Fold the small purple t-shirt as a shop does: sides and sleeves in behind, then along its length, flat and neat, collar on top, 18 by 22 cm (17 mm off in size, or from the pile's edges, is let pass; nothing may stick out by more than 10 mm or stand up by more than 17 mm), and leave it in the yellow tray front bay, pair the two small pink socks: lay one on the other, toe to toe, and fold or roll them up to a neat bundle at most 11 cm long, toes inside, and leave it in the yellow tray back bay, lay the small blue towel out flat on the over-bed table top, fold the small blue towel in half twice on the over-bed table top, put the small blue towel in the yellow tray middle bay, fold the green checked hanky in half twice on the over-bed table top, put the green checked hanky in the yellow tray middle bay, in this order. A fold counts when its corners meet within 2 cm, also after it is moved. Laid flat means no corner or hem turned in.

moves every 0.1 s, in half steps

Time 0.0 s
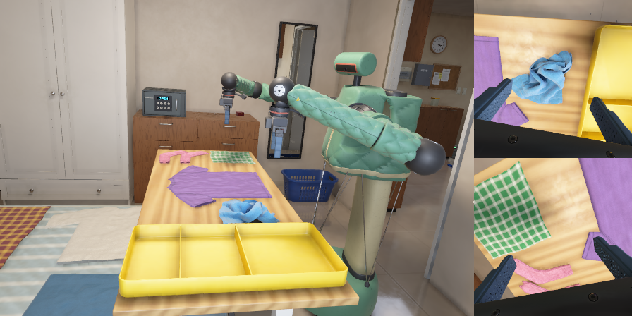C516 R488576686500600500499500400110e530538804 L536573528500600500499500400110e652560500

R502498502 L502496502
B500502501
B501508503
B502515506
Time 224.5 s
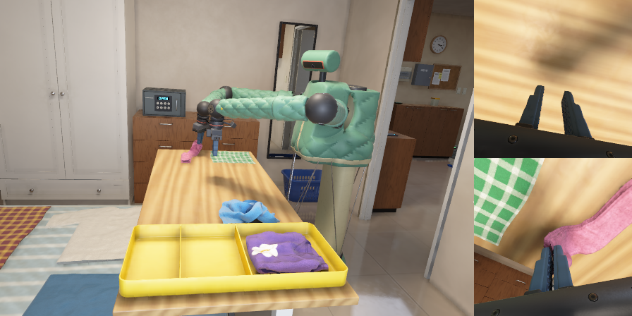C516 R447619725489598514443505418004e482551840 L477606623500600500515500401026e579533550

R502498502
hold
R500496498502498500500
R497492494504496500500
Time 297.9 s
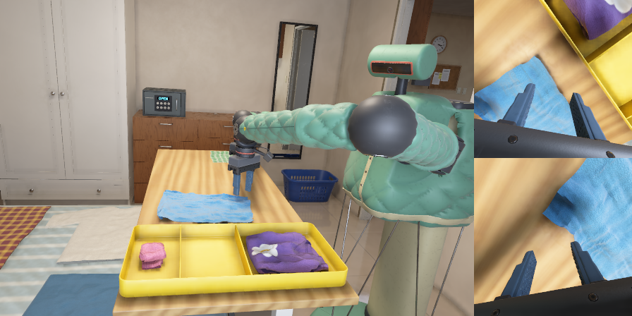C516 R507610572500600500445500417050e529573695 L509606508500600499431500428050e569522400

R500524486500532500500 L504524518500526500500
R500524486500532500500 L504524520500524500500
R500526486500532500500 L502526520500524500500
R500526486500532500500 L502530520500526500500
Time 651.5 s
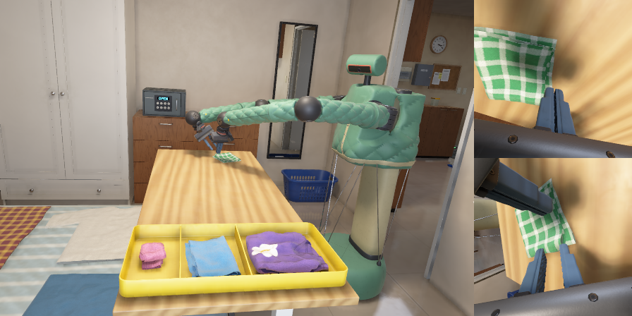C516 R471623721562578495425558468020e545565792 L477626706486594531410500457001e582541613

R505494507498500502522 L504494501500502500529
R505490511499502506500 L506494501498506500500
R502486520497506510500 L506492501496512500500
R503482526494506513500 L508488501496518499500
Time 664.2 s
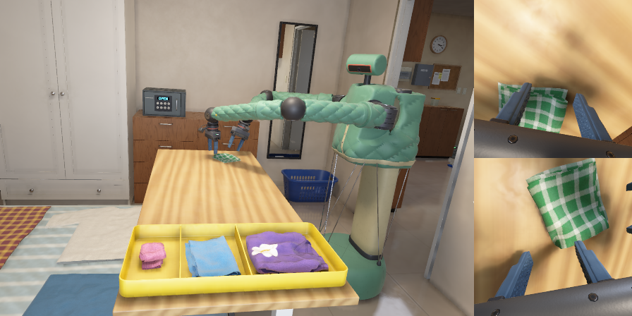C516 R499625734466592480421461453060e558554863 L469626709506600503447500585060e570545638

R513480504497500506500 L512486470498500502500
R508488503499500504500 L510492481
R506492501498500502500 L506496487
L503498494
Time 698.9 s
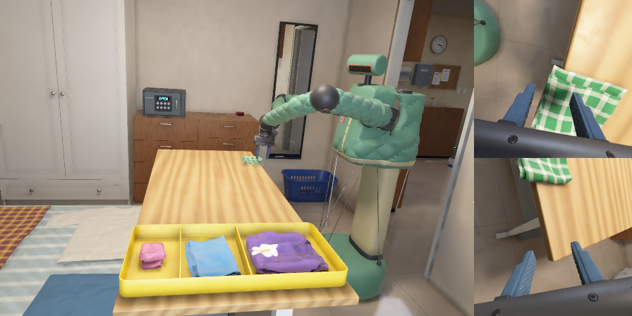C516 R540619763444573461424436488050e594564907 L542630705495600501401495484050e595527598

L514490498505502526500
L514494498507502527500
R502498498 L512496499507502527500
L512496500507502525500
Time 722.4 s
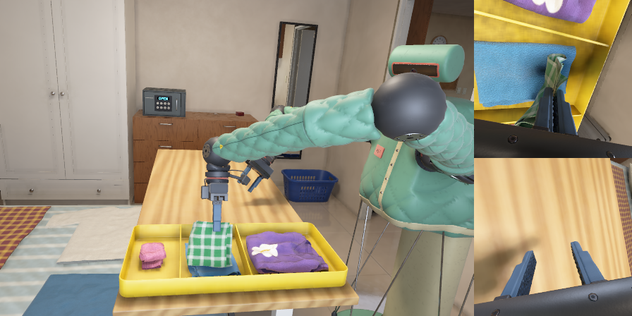C516 R512619560444573461425436487050e563564704 L491613453506592462515461409003e574512395

L499520526481500496500e450522549
L499520524481500496500e451540540
L499522522482500498500e453534544
L498518518484500498500e459522545
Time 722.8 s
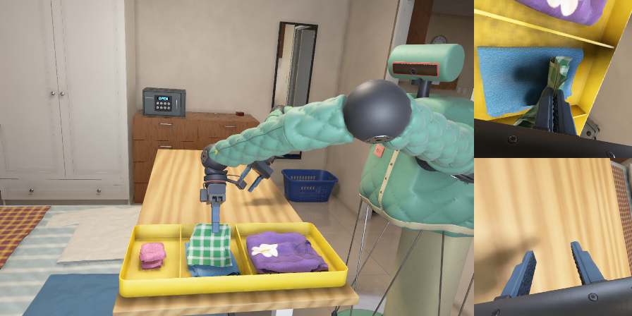C516 R512619560444573461424436487050e563564704 L490618459508586449514449415003e565516404

L500514516488500498500e465516543
L501508510492500499500
L502504504
hold
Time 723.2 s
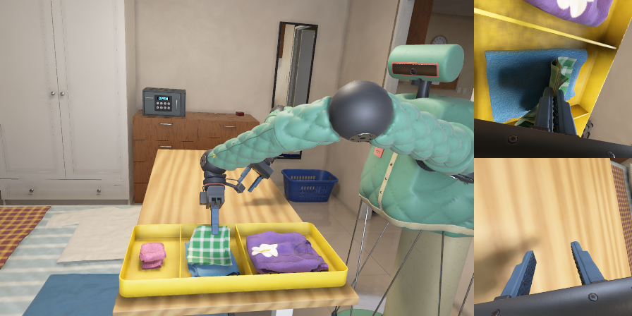C516 R512619560444573461425436487050e563564704 L489620462509582443513443419003e561517409

L502498498500500500500
hold
hold
hold
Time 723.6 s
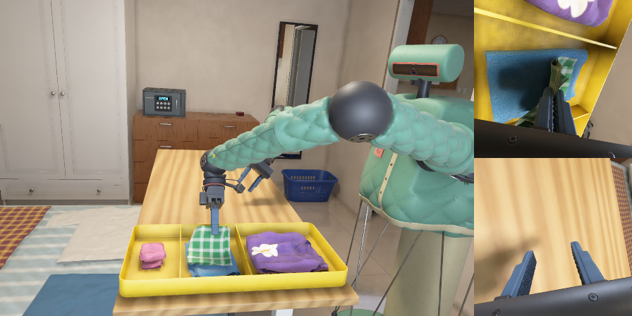C516 R512619560444573461425436487050e563564704 L489621462509582443513443419003e561517409

L502500502498500500500
L502502504496500500500
L501504506494500499500
L499508508492500499500
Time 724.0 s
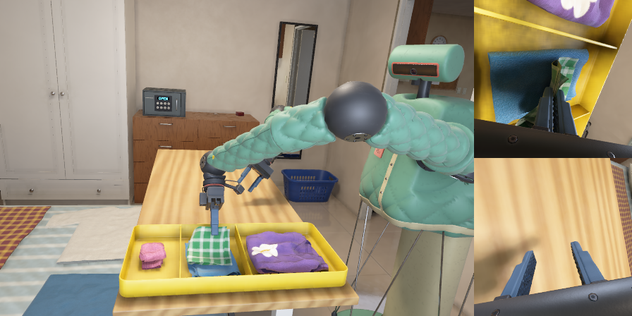C516 R512619560444573461425436487050e563564704 L489622463509580440512440421003e560518411

L498514514488500498500
L498518516484500498500
L496520519484500498500
L498520516484500498500
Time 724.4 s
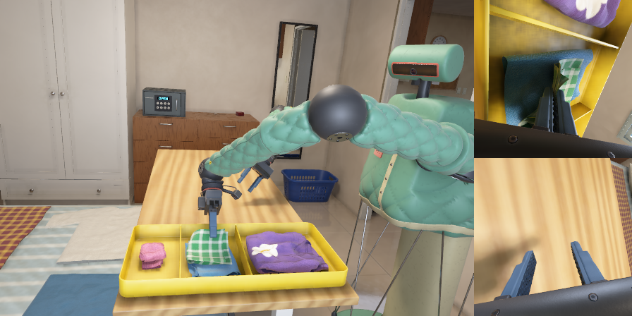C516 R512619560444573461424436487050e563564704 L488626467511572432511431429003e554520420

L498518512486500498500
L499512508490500499500
L501508506494502501500
L502504504496502500500
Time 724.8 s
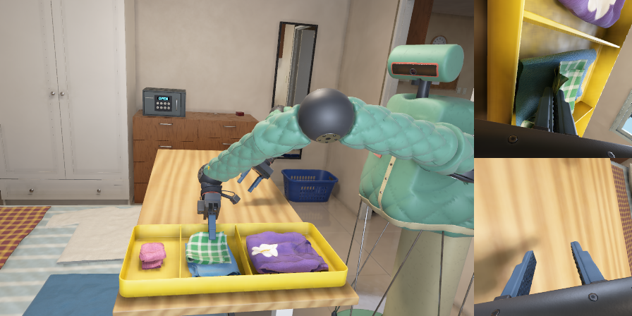C516 R512619560444573461425436487050e563564704 L487629469511567427510426434003e550523427

hold
L502498498
hold
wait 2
L502498500500500500517
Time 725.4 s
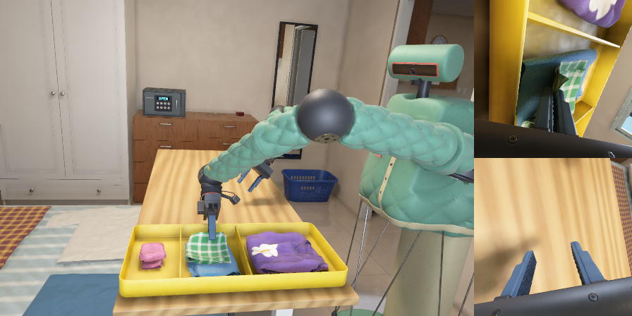C516 R512619560444573461425436487050e563564704 L487630469511567426510426434003e550523427

hold
hold
hold
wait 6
L502494502
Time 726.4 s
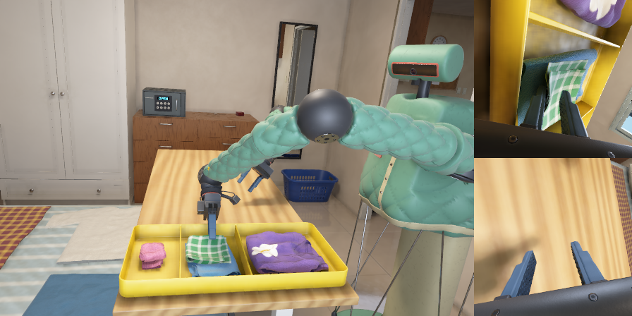C516 R512619560444573461425436487050e563564704 L487630469511567426510425434020e550523427

L501490506
L500484512
L498478518e489498526
L498470529
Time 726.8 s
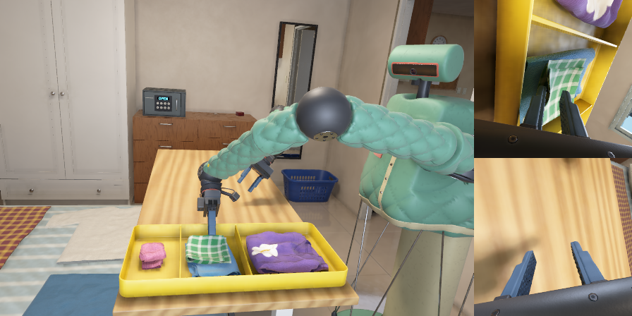C516 R512619560444573461425436487050e563564704 L487627472511567426510425434020e549521429

L498464532
L502462520506500501500
L506462503512498502500
L509470495516498502500
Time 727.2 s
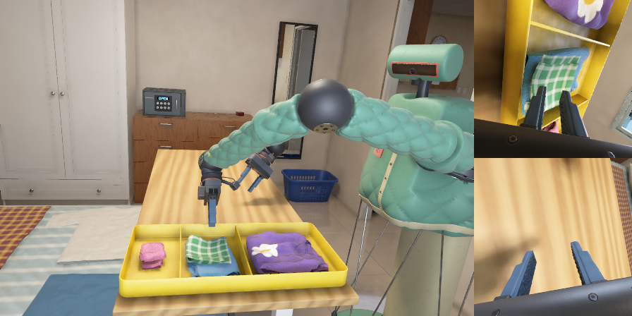C516 R512620560444573461424436487050e563564704 L486619476511570429511429431020e551518429

L512480497518500502500
L512486497518500502500e513500474
L510490497516500502500
L510492499517500504500
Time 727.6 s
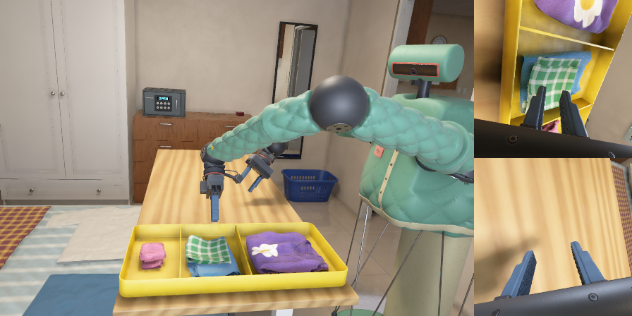C516 R512619560444573461425436487050e563564704 L488616476510579439512438422020e555516421

L510494497519500504500
L507494495516500502500
L507496495512500502500
L506496497506500501500
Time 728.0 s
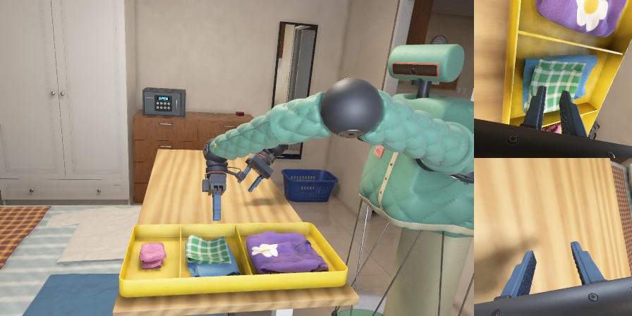C516 R512619559444573461425436487050e563564704 L490616475508585449513448416020e559517414

L504496498504500501500
hold
L504498498
hold
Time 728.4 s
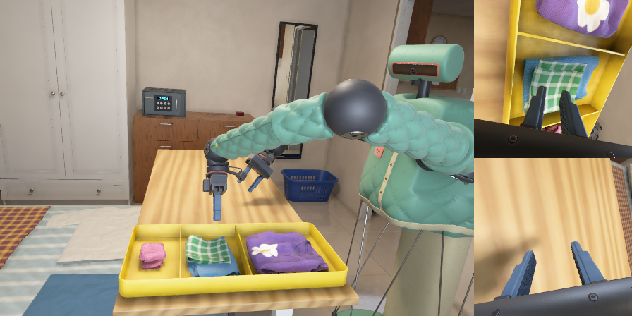C516 R512619560444573461425436487050e563564704 L490616475507586450513450415020e560517412

hold
L502496498502500500526
L501496496506500499500
L503498492508500501500
L502498488512500502500
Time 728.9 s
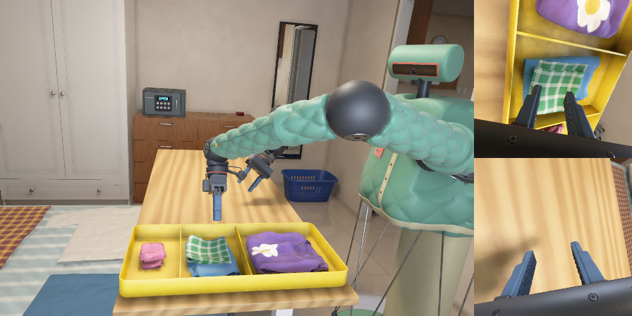C516 R512619560444573461425436487050e563564704 L490616474507588453513453413043e561517410

L502498486519500504500
L502500482523500503500
L501500480523500503500
L501502480523500505500e523524461
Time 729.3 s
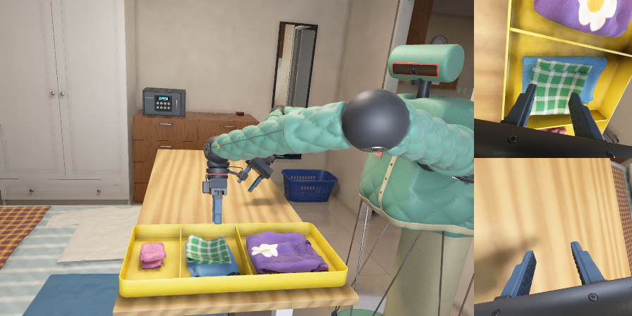C516 R512619560444573461425436487050e563564704 L490616471505594467514466407046e567521400

L502502482523500505500e524522463
L501504480525500503500
L501506478525500503500
L501510474523500503500
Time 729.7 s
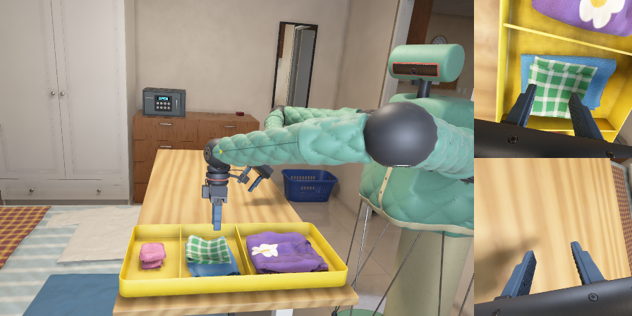C516 R512619560444573461425436487050e563564704 L490617467502599484515484403046e574525390

L502516471523500505500
L504526469523500503500
L504538469516500502500
L505550473e506534487
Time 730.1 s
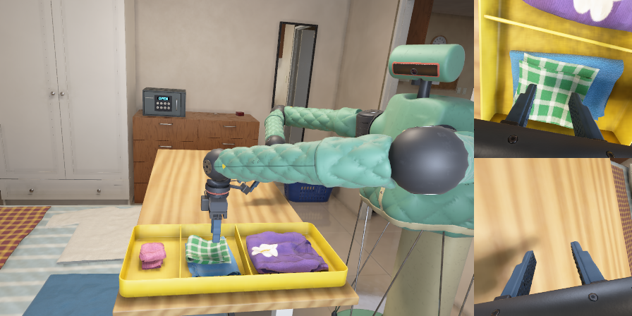C516 R512619559444573461425436487050e563564704 L490624461500600499515499401046e581533381

L504548483e496526499
L503540494e489524505
L504526498e487522508
L502514500e489514507
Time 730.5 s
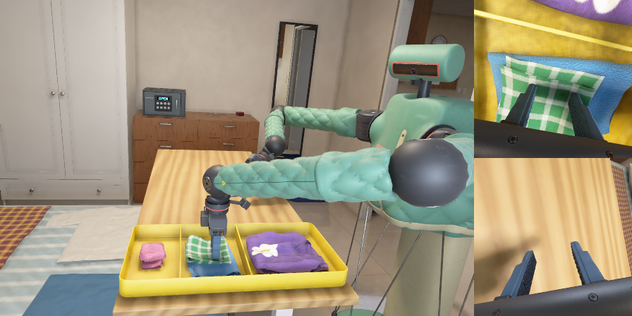C516 R512620560444573461424436487050e563564704 L490633458500600499515499401046e581537380

Le487510510
hold
hold
L503498496
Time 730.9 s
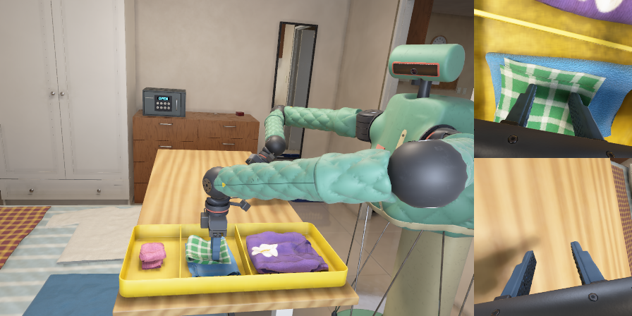C516 R512619559444573461425436487050e563564704 L490634458500600499515499401046e581537380

L505498491
L507498489
L507498491
hold
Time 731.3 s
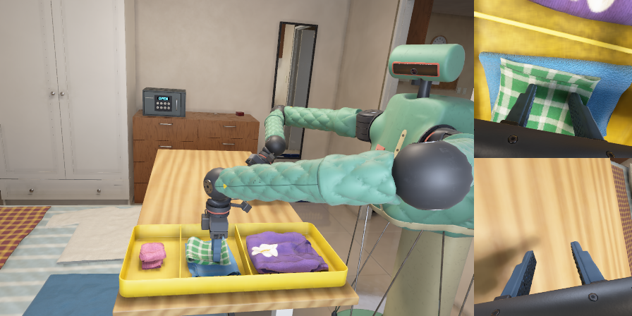C516 R512619559444573461425436487050e563564704 L491634457500600499516499401046e583538379

hold
L502498500
hold
L502496498
L502490498
L502482500
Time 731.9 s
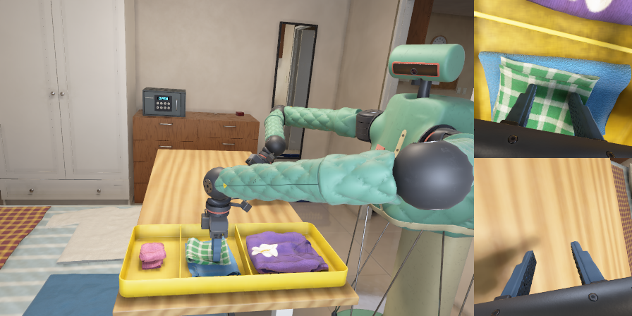C516 R512619559444573461425436487050e563564704 L491633456500600499515499401046e583538379

L504470500
L502458500
L501450496500508502500e497482506
L499448492500516500500
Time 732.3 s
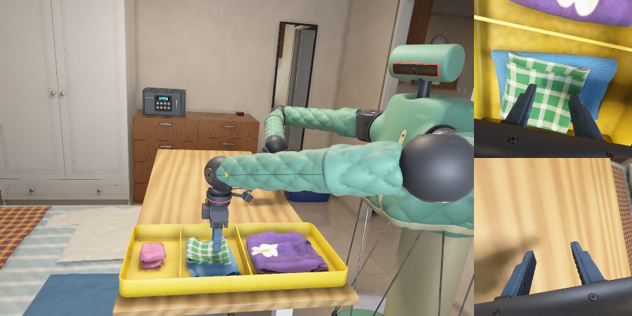C516 R512619559444573461425436487050e563564704 L491624456500600499511499401046e584534378

L499460490502522500500
L499472488502524500500
L500484486500524500500
L499488488498526500500
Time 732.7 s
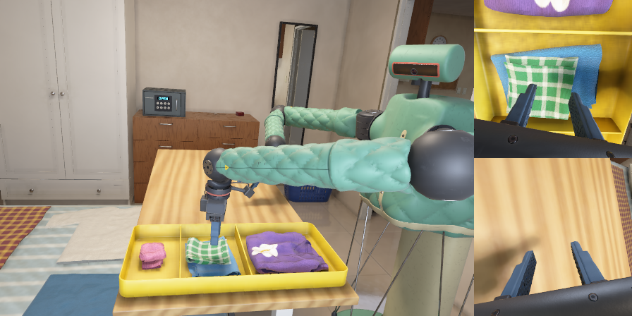C516 R512619559444573461425436487050e563564704 L490619453500600500493500400046e586532377

L499492488500526500500
L499492490500524500500e493504505
L499494490500520500500e493504505
L499494494500516500500e493504505
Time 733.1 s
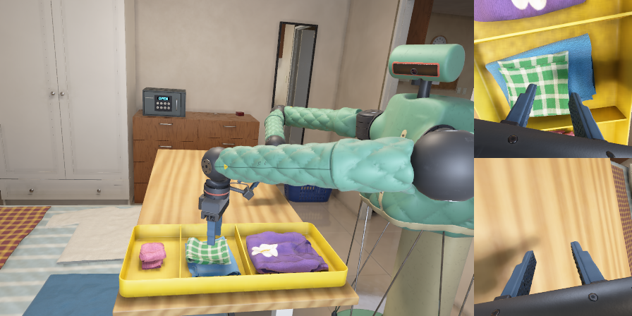C516 R512619559444573461425436487050e563564704 L489618451500600500477500403046e587532376

L501498496500510500500
L501498496500506500500
hold
hold
L502496500
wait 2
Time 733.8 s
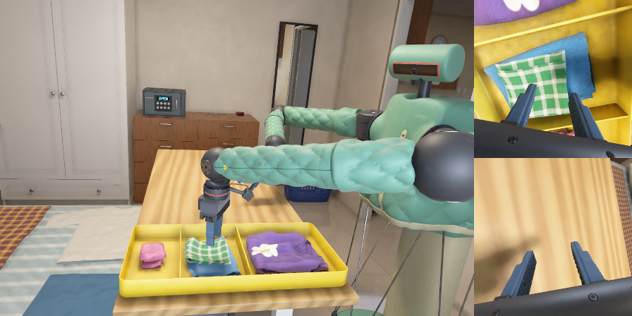C516 R512619559444573461425436487050e563564704 L489618451500600500473500404046e587533376

hold
L502498500500504500462
L502498498500506500500
L501498496500510502500
L501500494500514502500
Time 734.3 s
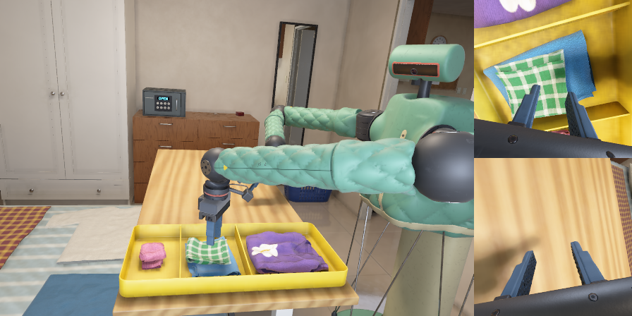C516 R512619559444573461425436487050e563564704 L489618450500600500468500405026e588533376

L501502490500520500500
L499502488500524500500
L499502488500524500500
L501502490500526500500e493504505
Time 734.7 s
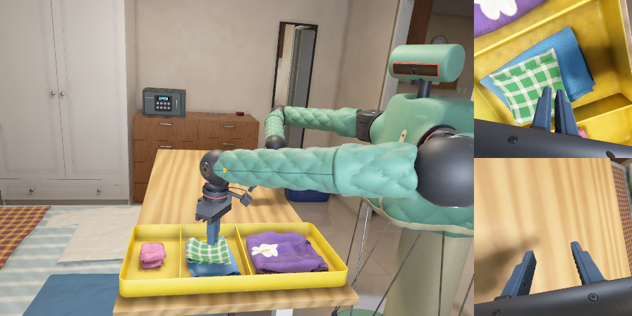C516 R512619559444573461425436487050e563564704 L488619448500600500453500412007e588534375

L501502490500526500500
L499500490500526500500
L499500488500526500500
L500502488500526500500
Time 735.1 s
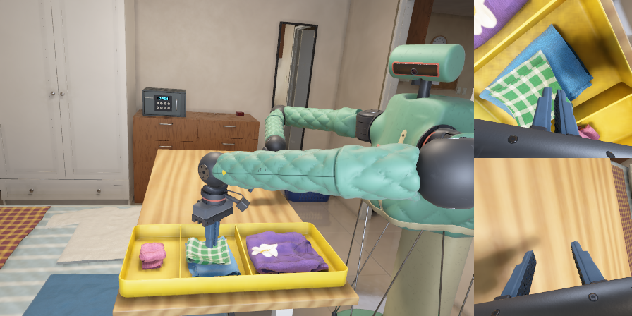C516 R512619559444573461425436487050e563564704 L488620446500600500437500423007e589535374

L500504488500524500500
L499502490500526500500
L499502490500526500500
L501502490500524500500e489506507
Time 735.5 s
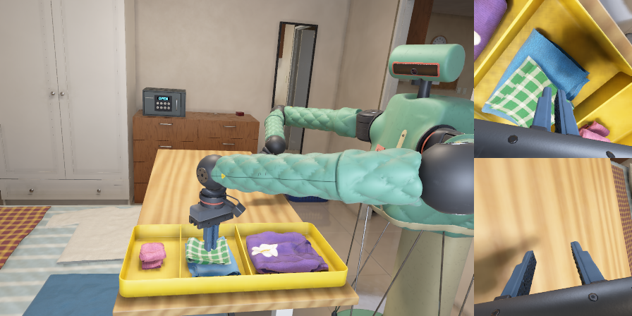C516 R512619559444573461425436487050e563564704 L487621444500600500423500437007e589537374

L501500490500524502500e491500507
L499500490498526502500e489506507
L499502490500526500500
L499502490500526500500
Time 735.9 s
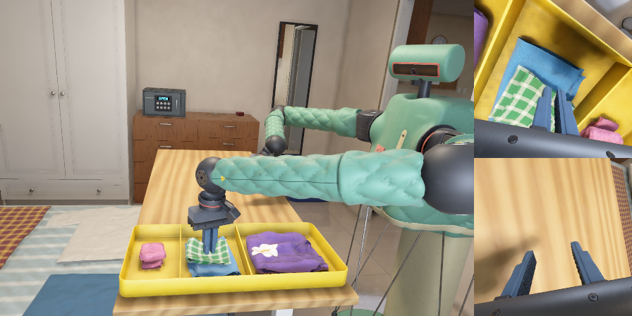C516 R512619559444573461425436487050e563564704 L487622442500600500412500453007e590537373

L500502488500526500500
L500502488500524500500
L500502488500524500500
L499500490500524500500
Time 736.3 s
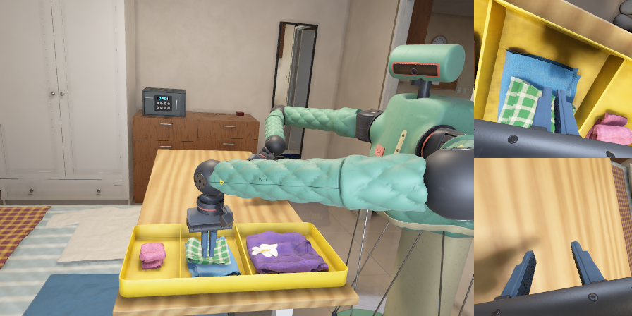C516 R512619559444573461425436487050e563564704 L486623439500600500404500471007e591538372

L499500492500522500500
L501500494500518500500e489504507
L501500496500510500500
L502498498500506502500
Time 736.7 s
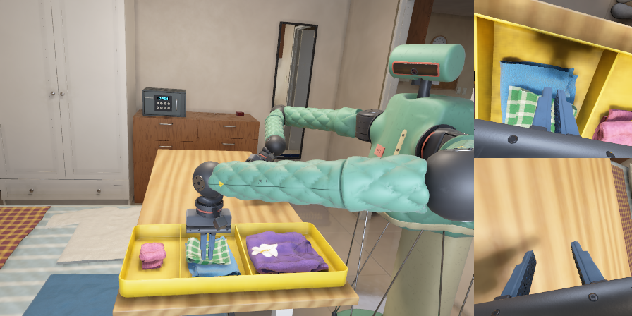C516 R512619559444573461425436487050e563564704 L486624438500600500401500483007e591538372

L502498498
hold
hold
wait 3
L502496502
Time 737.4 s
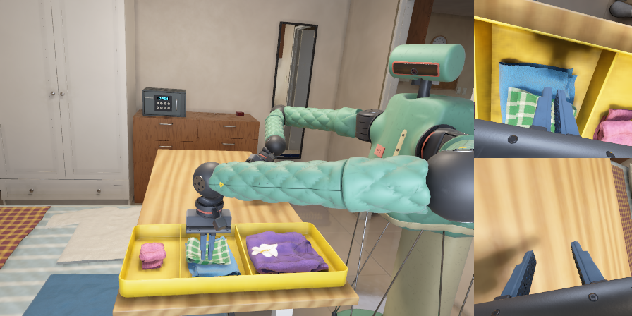C516 R512619559444573461425436487050e563564704 L486624437499600500401500484007e591539372

hold
hold
hold
L504502498
L507508495
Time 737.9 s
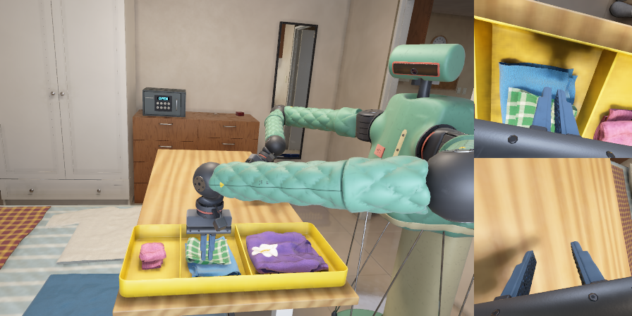C516 R512619559444573461425436487050e563564704 L486625437499600500401500484007e591539372

L513518492
L513526492
L509534495
L506534497e483516510
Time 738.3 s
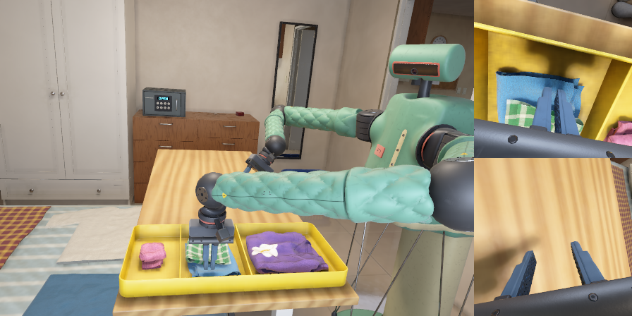C516 R512619559444573461425436487050e563564704 L488631436499600500401500484007e592542371

L504526500
L502514502
hold
L502498500500500500497
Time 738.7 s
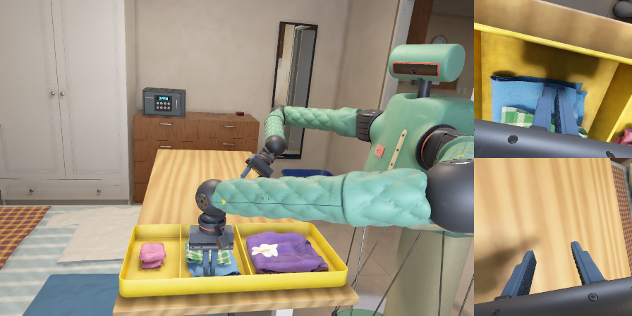C516 R512619559444573461425436487050e563564704 L488635436499600500401500484007e592543371

hold
hold
L502496500500500500510
L502496500500500500508
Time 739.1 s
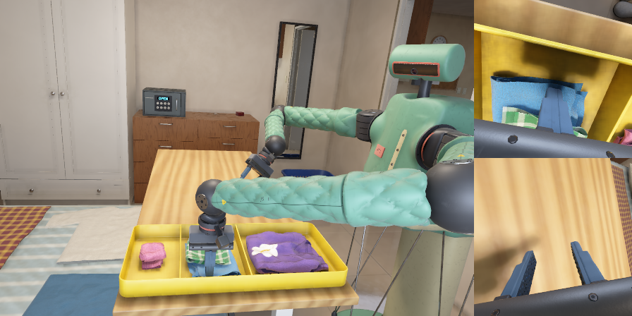C516 R512619559444573461425436487050e563564704 L488635436500600500401500484001e592543371

hold
hold
hold
L498498500
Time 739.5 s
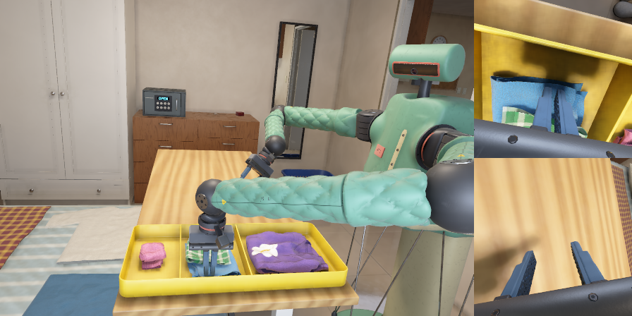C516 R512619559444573461425436487050e563564704 L488635436500600500401500484006e592543371

L494498499
L492498499
L494496499
L498496500
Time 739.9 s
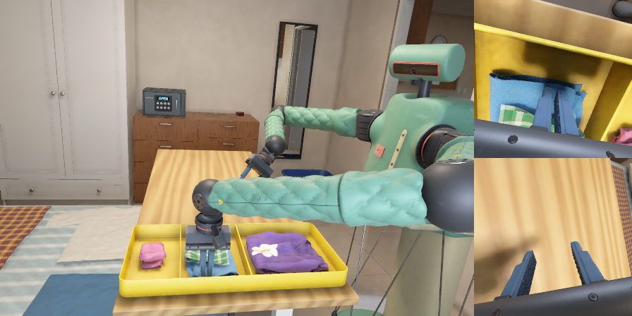C516 R512619559444573461425436487050e563564704 L486635436500600500401500484006e591543372

hold
hold
L506498499
L510498501
L514498502
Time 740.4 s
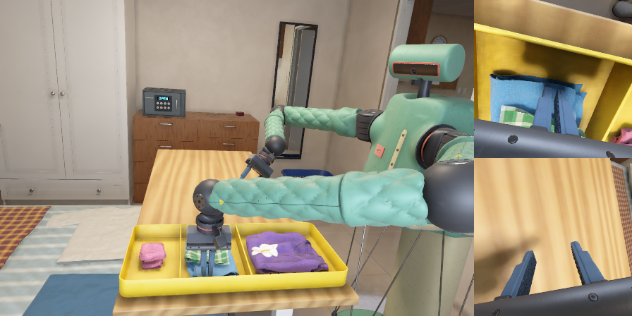C516 R512619559444573461425436487050e563564704 L487635436500600500401500484006e591543372

L514496502
hold
hold
hold
L500488500
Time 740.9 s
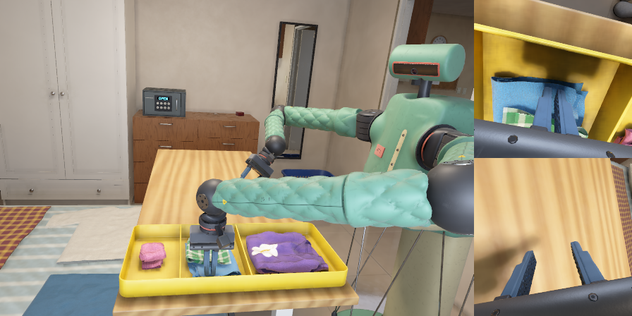C516 R512619559444573461425436487050e563564704 L488634436500600500401500484006e592543371

L500476500
L500470498
L500472498
hold
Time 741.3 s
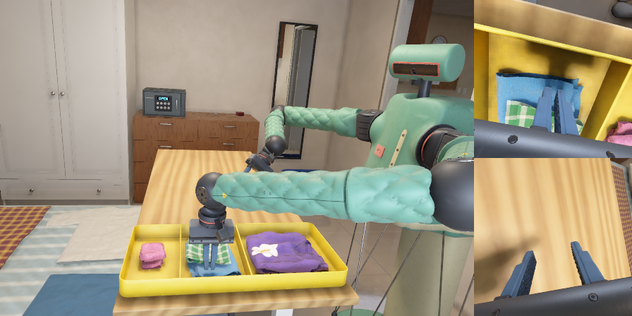C516 R512619559444573461425436487050e563564704 L488629436500600500401500484006e593542371

L502494500
hold
hold
L500496500500500498540
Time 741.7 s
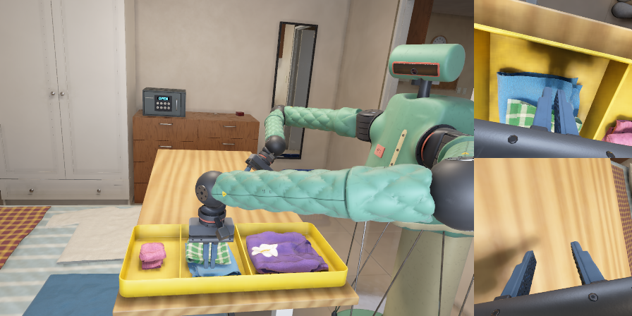C516 R512619559444573461425436487050e563564704 L488629436500600500401500484006e593541371

L498496498500500498540
L496496499500500496540e480502515
L494498497501500494539e474498519
L490498497501500492500e470502522
